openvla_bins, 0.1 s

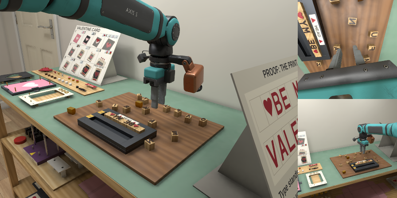R 30 11 708, -4 93 37, 55 -29 78, 33. Camera 351, 3 -93 -37

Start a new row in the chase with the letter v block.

146 130 130 129 125 126 76
